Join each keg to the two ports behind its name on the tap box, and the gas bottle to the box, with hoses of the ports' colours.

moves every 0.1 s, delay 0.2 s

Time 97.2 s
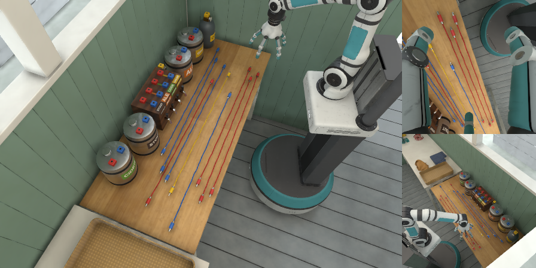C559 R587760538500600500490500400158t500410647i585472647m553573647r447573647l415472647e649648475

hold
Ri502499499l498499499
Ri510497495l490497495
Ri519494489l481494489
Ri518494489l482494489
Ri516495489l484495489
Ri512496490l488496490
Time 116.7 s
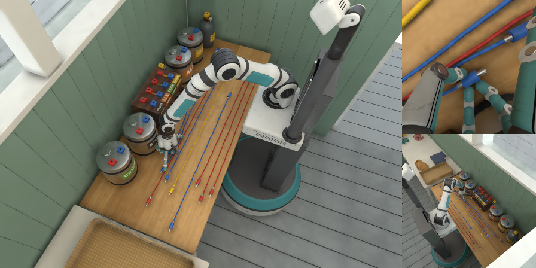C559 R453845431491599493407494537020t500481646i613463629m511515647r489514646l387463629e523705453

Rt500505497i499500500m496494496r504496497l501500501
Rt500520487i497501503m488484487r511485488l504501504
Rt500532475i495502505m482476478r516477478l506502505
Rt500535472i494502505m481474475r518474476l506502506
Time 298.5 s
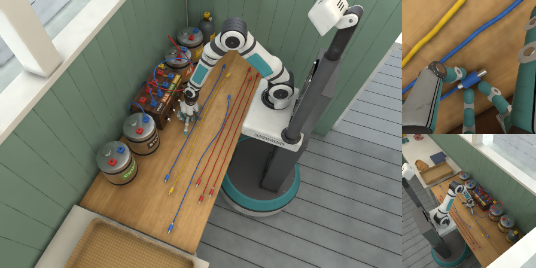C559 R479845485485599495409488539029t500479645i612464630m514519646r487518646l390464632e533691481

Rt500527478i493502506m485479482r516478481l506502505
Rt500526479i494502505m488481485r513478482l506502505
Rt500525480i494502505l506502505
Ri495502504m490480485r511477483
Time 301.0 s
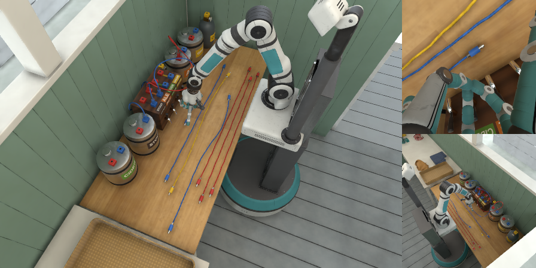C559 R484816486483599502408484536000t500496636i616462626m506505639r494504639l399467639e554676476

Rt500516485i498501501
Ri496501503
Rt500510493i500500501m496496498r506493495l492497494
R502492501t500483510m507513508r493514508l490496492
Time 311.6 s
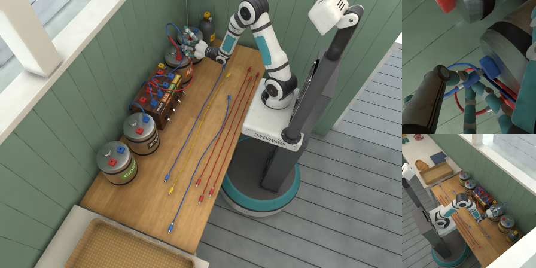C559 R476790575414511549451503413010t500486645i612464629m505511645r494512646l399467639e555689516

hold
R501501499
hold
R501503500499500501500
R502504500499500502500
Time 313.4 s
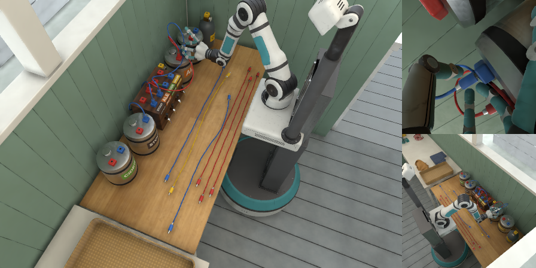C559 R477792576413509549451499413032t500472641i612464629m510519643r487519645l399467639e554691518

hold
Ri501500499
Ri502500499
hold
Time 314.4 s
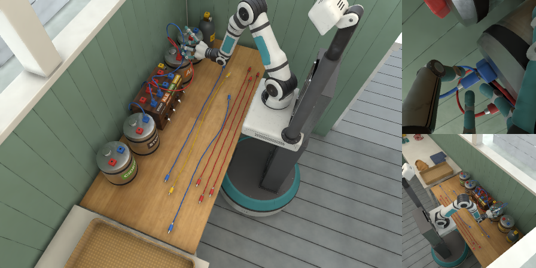C559 R477791576414511549451500413035t500477645i612464629m514523643r485523645l399467639e554690517

R500490499487514481500t500498501i501500500m501499502r500499501
R498490498485513479500t500497501m501498502
R498491499484510479500t500498501i502500499m501498502
R499491501483506479500
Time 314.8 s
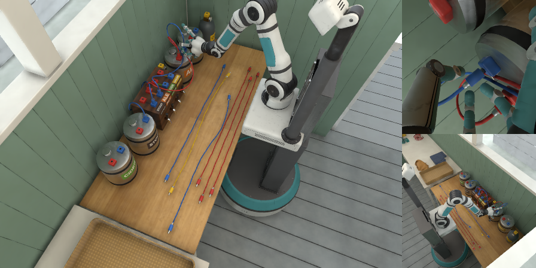C559 R476788576430543557437499422037t500475646i612464630m515523645r485522646l399467639e562678500

R499492501482502479500t500499501m500499501r499499500
R499493502481501479500
R499494502481500479500
R499495502480500478500
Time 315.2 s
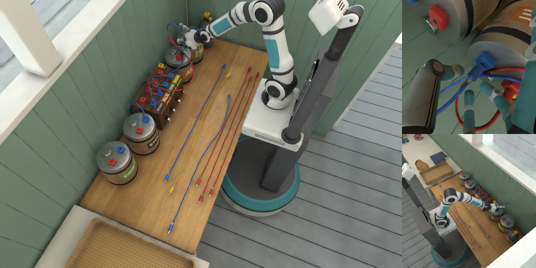C559 R476786576448571547433500426037t500474646i612464630m516522646r485521646l399467639e566675495

R499496503480500477500
R499496503480500477500
R499498502481500479500
R500499501485500484500
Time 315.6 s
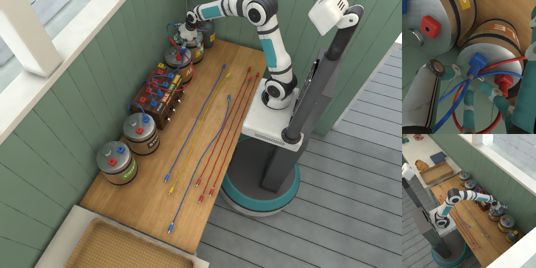C559 R475785577478596520432500426037t500474647i612464630m515522646r484521646l399467639e557681503

R501499500493500491500
R502498500498500497500
R502498499
hold
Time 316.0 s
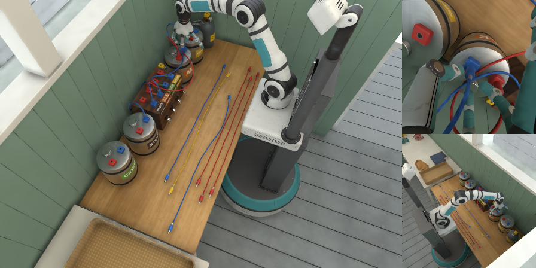C559 R475785577493600507432500426037t500474647i612464630m515522646r484521646l399467639e551687508

hold
Rt500506500m496495500r504495500
Rt500515500i491503507m494492500r506492500l510503506
Rt500515500i481506513m494492500r506492500l512504507
Ri480506513m494492500r506492500l521507511
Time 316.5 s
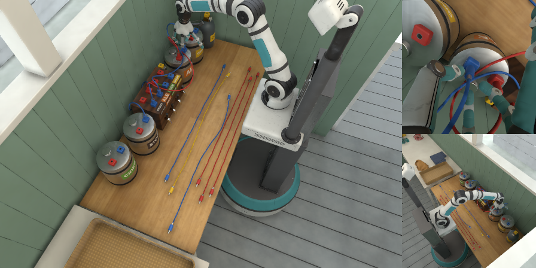C559 R475784577493600506432500426032t500476647i611464630m514520647r485519647l399467639e551687509

Ri479506511m495492499r506492499l522507509
Rt500504499i478507509m496494500r504495500l522507508
Rt500505499i478507508l523508506
Rt500505498i478507506l523508504
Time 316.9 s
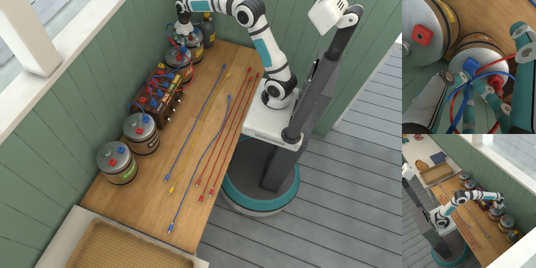C559 R475784577493600507432500426007t500489647i586472645m507510647r493509647l424475651e551687509

Rt500505498i479507504m498498499l523508502
Rt500504497i480507503m497496498r503498499l523508500
Ri482506502m496495496r504497498l523507498
Rt500502496i484505501m496494496r505496498l523507497
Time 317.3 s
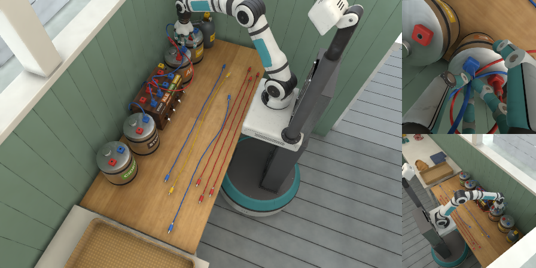C559 R475784577493600507432500426006t500491647i563479651m507510648r493509647l448483655e551687508

R501501500i484505501m495494495r505496497l520506496
R501504500i484505500m494494494r505496497l518506496
R501508500
R502512499
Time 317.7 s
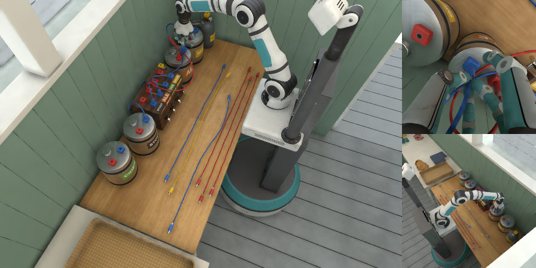C559 R475785577493600507432500426004t500489645i542486653m506507646r494507646l475492651e551687509

R502516499t500502503i484505497m499501502r500502501l511504496
R501518499t500505503i484505497r500503501
R502519500t500510500i484505497m499500503r500504501
R502517501i485505496m502501503r502501499l505502498
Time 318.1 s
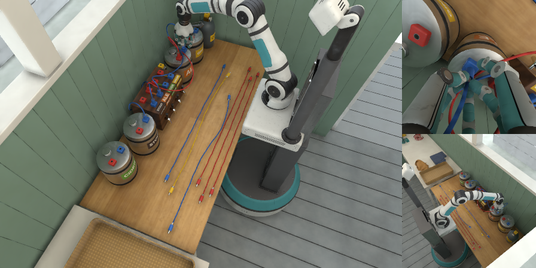C559 R475787577492599507432500426004t500488649i527491652m503506644r493509648l487496648e550688509

R501517501t500510495i487504496m503501504r502499499l508502496
R500514501t500510491i491503497m506500504r502497498l512502495
R500509500
R500505501
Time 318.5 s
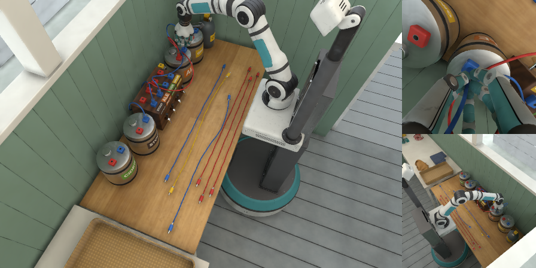C559 R476787577492599507432500426006t500489649i512496648m503507645r491511648l487497648e550688509

R501501501t500502497m505503503l505501497
Rt500504497m507504504l506502495
R501500500t500503497r502498499
Rt500504498i495501497m503501501r503497499l506500495
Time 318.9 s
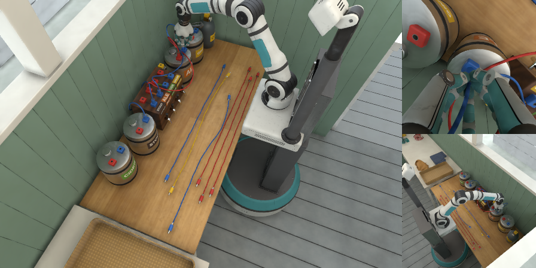C559 R475787577493600506432500426007t500489646i512496648m507509648r492510647l489497647e550688509

Rt500505498i492501496m501499499r504496498l507500495
Rt500496499i508497500m506507500r496506500l491496500
Rt500487498i509497500r494508501l491497500
Ri509497500m506508500r494508500l490498500
Rt500486497i509497500m505508499r494508499l490498499
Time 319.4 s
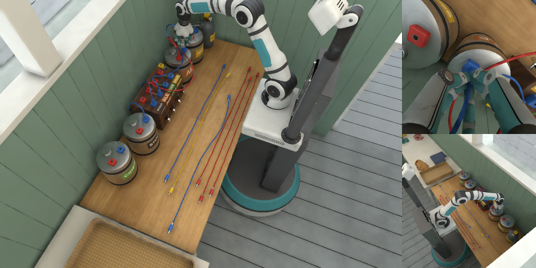C559 R475788577493600506432500427016t500486645i516495647m512514648r491513647l486495645e550688509

Rt500482501i509497499m505509499r494508499l489497500
Rt500486503i510497499m505509500r494508499l488496501
Ri511496500m506509500r493510500l488496502
Ri509497501r494508500
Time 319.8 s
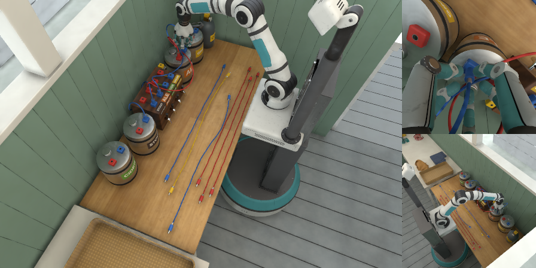C559 R475787577493600507432500426040t500468644i524493646m517522647r485521646l476492645e550688509

Rl495498501
Ri503499500m501502500
hold
hold
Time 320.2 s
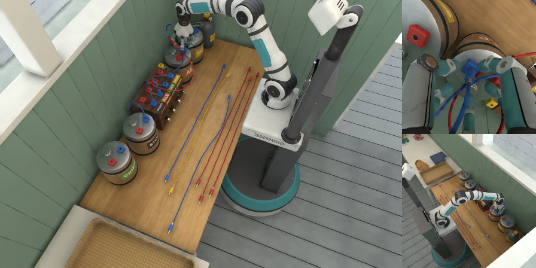C559 R475787577493600507432500426057t500463647i534489647m522529647r479530646l466489646e550688509

R501482500
R501465500
R501452500
R501452499
R501468499
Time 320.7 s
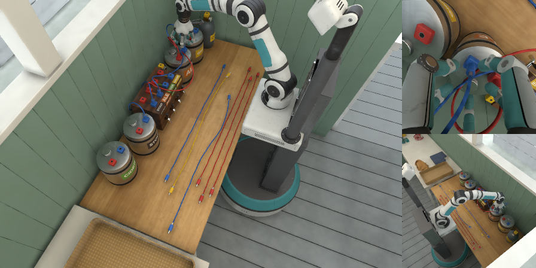C559 R475780577493600507432500426057t500463647i535489647m521529647r479530646l466489647e552686508

R501488500
hold
hold
hold
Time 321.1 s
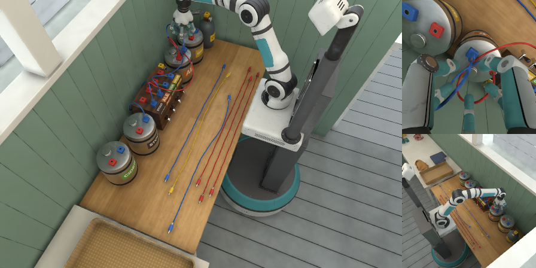C559 R475767577493600507432500426057t500463647i535489647m521529647r479530646l466489647e554684506

hold
R501490500
R501480498
R503468493500498501500
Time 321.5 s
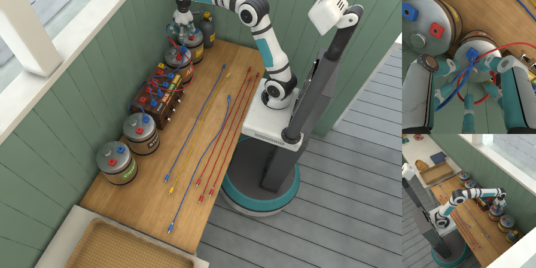C559 R475767577493600506432500426057t500463647i535489647m521529647r479530646l466489647e554684506

R505462483501496501500
R509473460501492501500
R512491438502487501500
R514501427502484501500
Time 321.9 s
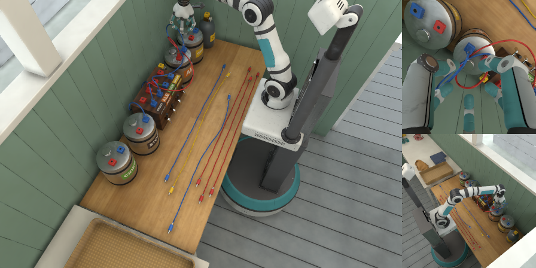C559 R476754572492599507435500424057t500463647i535489647m521529647r479530646l466489647e557680502

R515504425502482501500
R516507426501481501500
R516508427501481501500
R515509428500480500500
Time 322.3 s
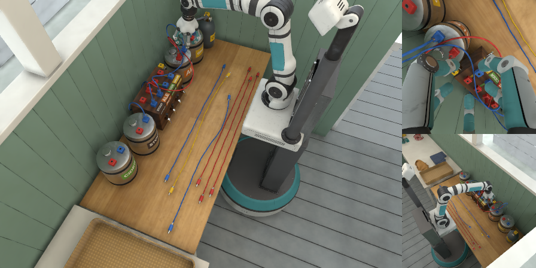C559 R482755537488599508459502409057t500463647i535489647m521529647r478530646l466489647e575669481

R514510428500479500500
R513512428500478500500
R512513428500477500500
R511516428500476500500
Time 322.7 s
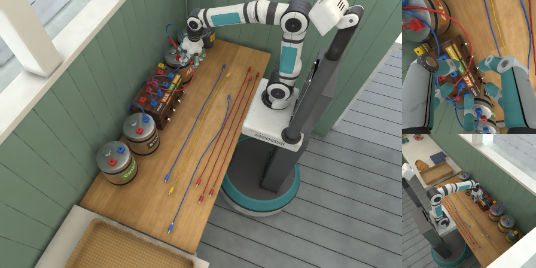C559 R488760506485599506488504401057t500463647i535489647m521529647r478530646l466489647e589667472

R511518429500475500500
R510520430500474500500
R509521430500474499500
R507524430499475499500
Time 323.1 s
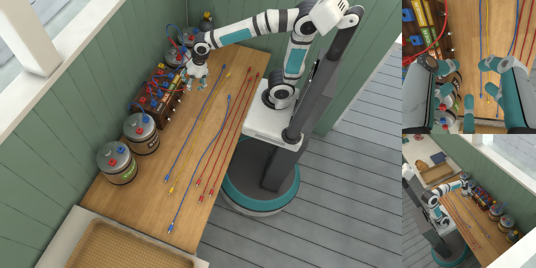C559 R492768476484599502524506403057t500463647i535489647m521529647r478530646l466489647e596667471

R506527431499476499500
R505529432500476499500
R504530432500477499500
R502533433499479499500
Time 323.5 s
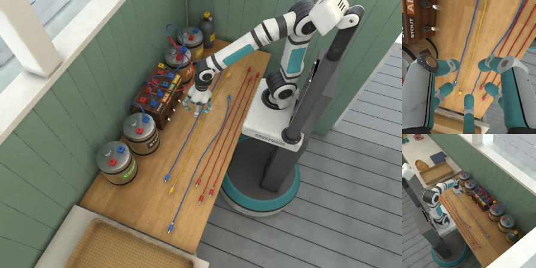C559 R494777450485599498553506415057t500463647i535489647m521529647r478530646l466489647e592667471

R501535434499480499500
R501537435500481499500
R500537435500483499500
R500539435500484499500
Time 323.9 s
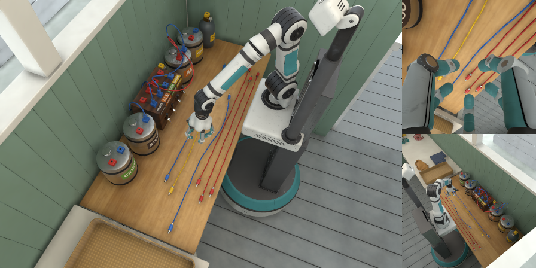C559 R495792421488599495576506435057t500463647i535489647m521529647r478530646l466489647e578668464

R500540438500485498500
R500541446500488498500
R500541456500491499500
R500537475
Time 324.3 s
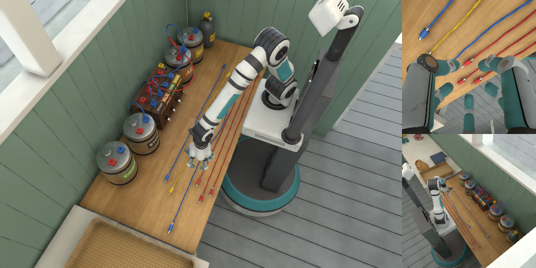C559 R496808395492600495589504454057t500463647i535489647m521529647r478530646l466489647e562676447

R500531491499498500500
R499519500
hold
hold
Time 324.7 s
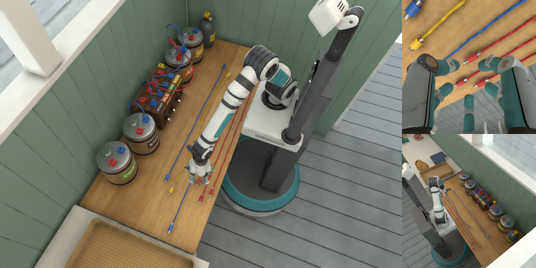C559 R495823386494600494592504460057t500463647i535489647m521529647r478530646l466489647e552685435

hold
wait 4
R501514504499500499500t500503500i564479493m497497500r502497500l435479493
R501530506498500499500t500507500i578474482m495494500r504495500l422475483
R501538507498500499500t500510500m494491500r506492500l432478479
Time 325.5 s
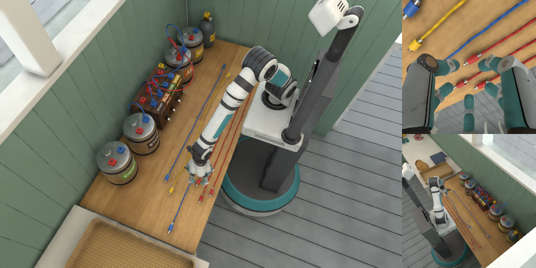C559 R495824386493600494592504460057t500463647i536489647m521529647r478530646l464488647e550686434

R501536505498500499500t500511500m496493500r506491500
R502532503t500505500m497495499r503496500
R502526501t500505500m497496500r503496500
R501515501t500504499i501500500m497496499r502497499l499500500
